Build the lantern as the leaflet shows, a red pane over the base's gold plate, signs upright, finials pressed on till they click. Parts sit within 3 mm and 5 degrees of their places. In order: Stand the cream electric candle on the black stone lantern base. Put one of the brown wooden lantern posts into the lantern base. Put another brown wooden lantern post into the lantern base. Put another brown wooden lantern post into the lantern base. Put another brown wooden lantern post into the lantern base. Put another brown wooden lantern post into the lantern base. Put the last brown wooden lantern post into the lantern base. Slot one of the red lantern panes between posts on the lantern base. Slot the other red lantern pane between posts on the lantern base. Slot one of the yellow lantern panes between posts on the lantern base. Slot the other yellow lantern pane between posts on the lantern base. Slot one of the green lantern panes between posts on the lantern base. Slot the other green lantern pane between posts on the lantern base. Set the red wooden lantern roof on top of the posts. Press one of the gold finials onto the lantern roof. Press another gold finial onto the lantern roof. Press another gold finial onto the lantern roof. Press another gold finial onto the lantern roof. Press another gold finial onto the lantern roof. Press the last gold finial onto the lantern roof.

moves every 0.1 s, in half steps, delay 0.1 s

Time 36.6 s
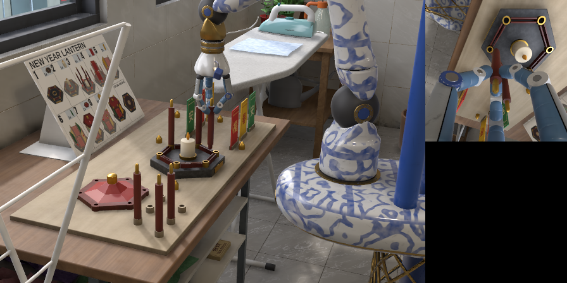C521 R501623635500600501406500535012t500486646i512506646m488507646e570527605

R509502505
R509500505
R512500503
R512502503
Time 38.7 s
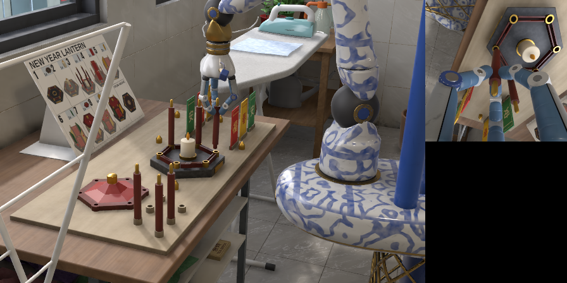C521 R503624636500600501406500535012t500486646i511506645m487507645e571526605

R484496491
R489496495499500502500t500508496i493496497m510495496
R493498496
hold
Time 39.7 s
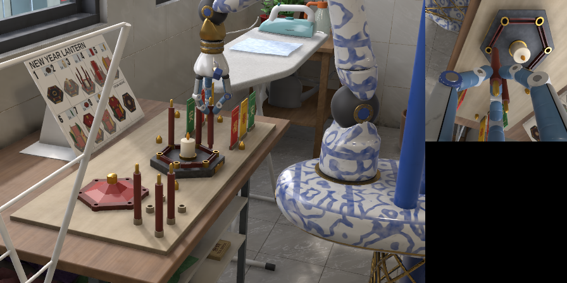C521 R500623634500600501406500535012t500486646i511507646m487507646e569527605

R509502506
R509502506
R509502506
R509504506
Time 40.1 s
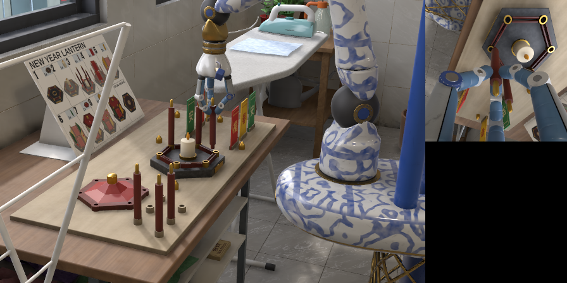C521 R502624636500600501406500535012t500486646i511507646m487507646e570527605

R509504506
R509504506
R507504504
R504508501
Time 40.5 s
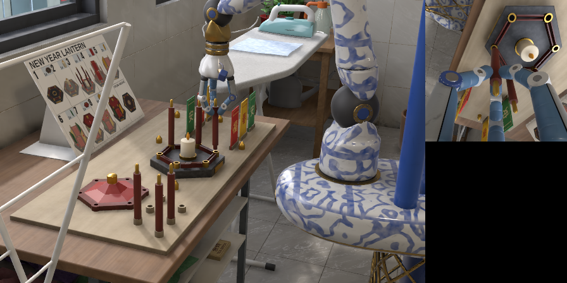C521 R504625637500600501406500535012t500486646i511507646m487507646e571526606

R500510500t499508496i492497496m510494494
R500512500
R500512500
R500512500
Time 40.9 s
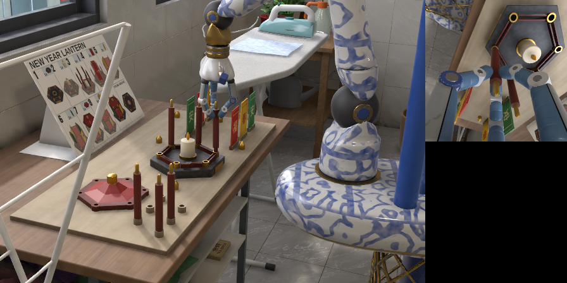C521 R504628637500600501406500535012t500486646i511507646m487507646e569527606

R500510500
R500510500
R500510500
hold
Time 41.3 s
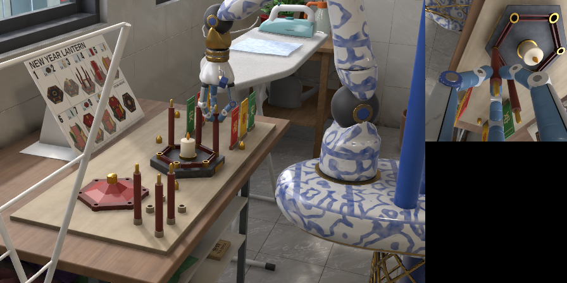C521 R504630637500600501406500535012t500486646i511507646m487507646e568527605

R500502500
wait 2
Rt499505498i495497498m507496497
R500500500t500502499i498499499m502499499
Rt500499500i501500500m499500500
Rt500499500i501501500m499501500
Rt500498500i502501500m499501500
Rt500498500i502501500m498501500
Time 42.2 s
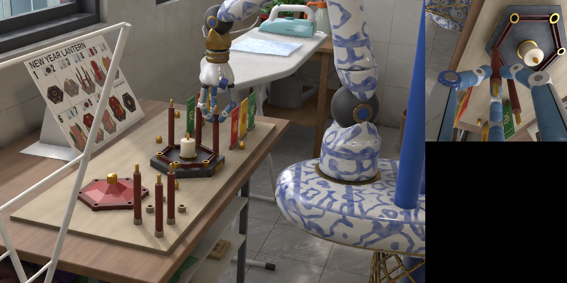C521 R504630637500600501406500535015t500485646i512508646m486508646e568527605

Rt500494500i506503500m495503500
R500496500
R497484497t500495500
R490470489t500498501i503502501
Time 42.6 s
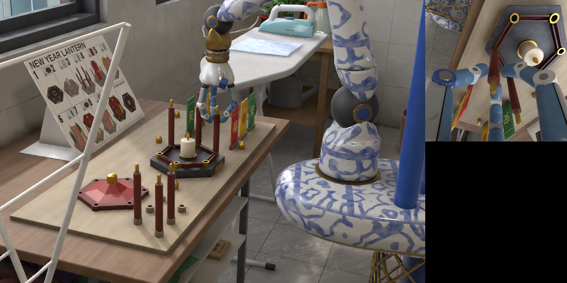C521 R504629637500600501406500535027t500478646i518510646m481511646e569527605

R478462467
R466460441
R461466421
R463474407
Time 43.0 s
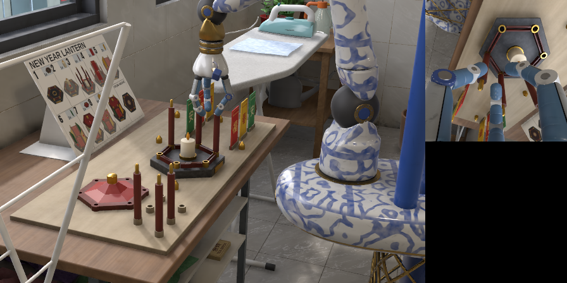C521 R497621626500600501406499535029t500478647i519511647m481511646e570526604

R467484400t500499500
R471490401
R472492397
R474496398
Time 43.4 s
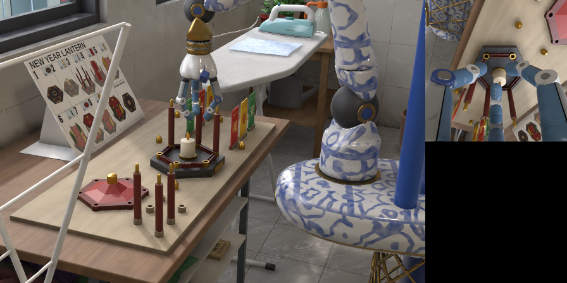C521 R492618607500600501406499535030t500477647i520511647m481511646e569527601

R476500396
R476502396
R478504397
R478504395
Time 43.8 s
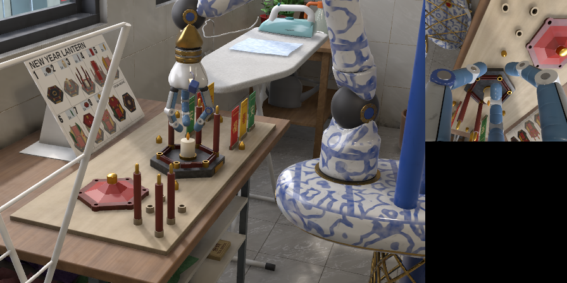C521 R486618585500600501406500535030t500477647i520512647m480511646e564528596

R478506395
R478508397e469518454
R479512407
R483514417
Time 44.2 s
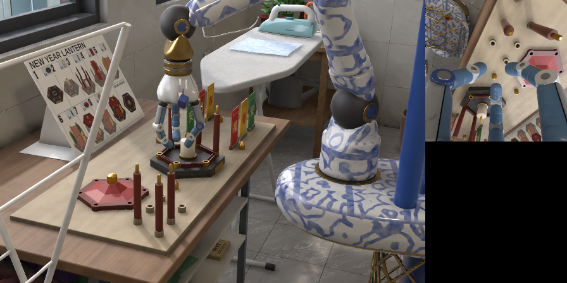C521 R481620561500600501406499535030t500477647i520512647m480511646e555533585

R488516443
R494514469
R497508489
hold
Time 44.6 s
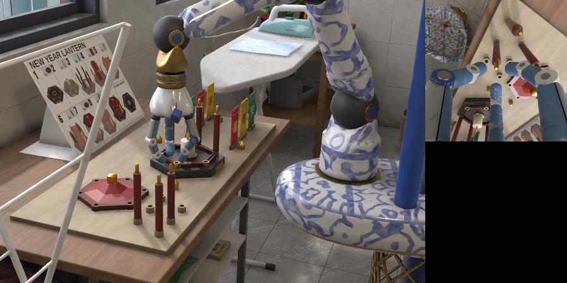C521 R480623552499600501406499535030t500477647i520512647m480511646e552535581

hold
hold
R499514502
R500530500t500503500i498498500m502499501
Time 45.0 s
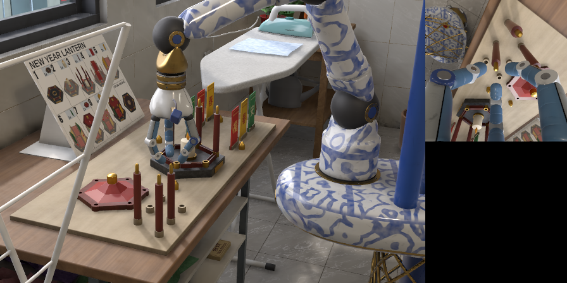C521 R480624553499600500406499535030t500477647i520512647m480511646e552535581

R500542500t500506500i496497500m504498501
R500542500i496497500m504498500
R502536501t500506500i495498500m505497500
R500526500t500506500i495498500m505497500
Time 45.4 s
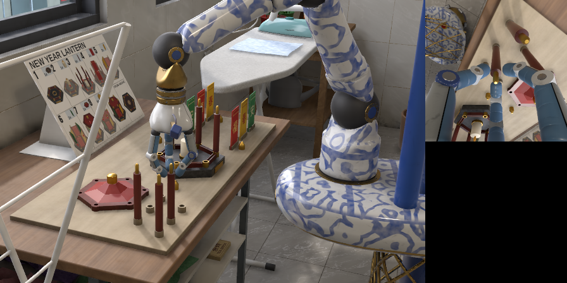C521 R479633553499600501406499535019t500483647i515509647m484509647e550537579

R502514501t500506500i495497500m505497500
Rt500506500i495497500m505497500
R500500500t500503499i496498498m504498498
Rt500505496i492495495m508495495
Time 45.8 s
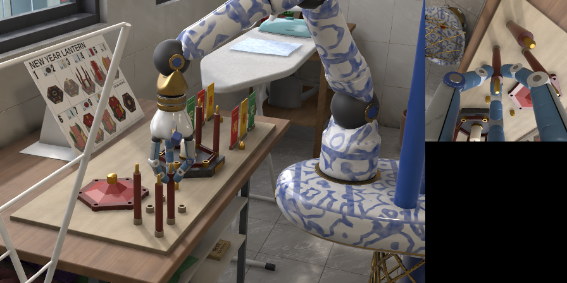C521 R480634553499600500406499535013t500487648i513508648m487508648e549537579

Rt500509494i488493492m512493492
hold
Ri489494494
hold
R500494500t500508496
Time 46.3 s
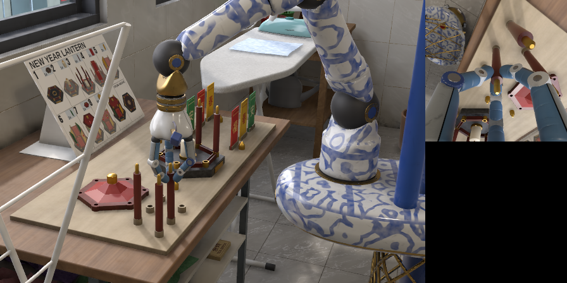C521 R480635553499600500406499535011t500487646i512507646m488507647e549537579

R500476500
R500456506
R499450527
R496454553
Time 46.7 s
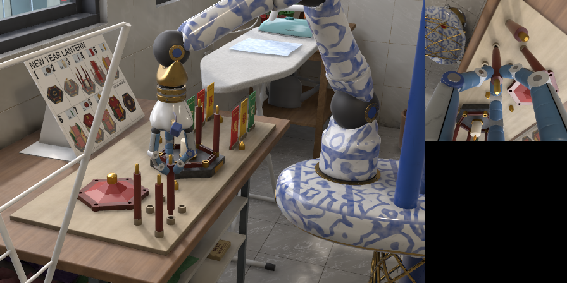C521 R480629554499600500406499535011t500487646i512507646m488507647e551536580

R491466580
R490476601
R489486611
R488490613
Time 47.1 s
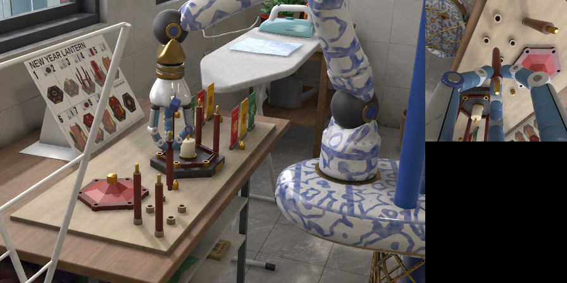C521 R477622574499600500406499535011t500487646i512507646m488507647e554532589

R489494611
R490494613
R490496613
R489498611
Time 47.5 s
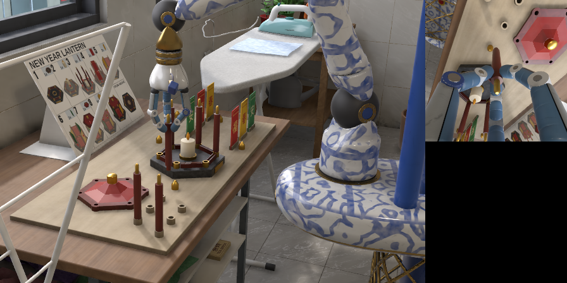C521 R475621598500600500406500535011t500487646i512507646m488507647e553532596

R487500610
R489502611
R491506605
R492510593
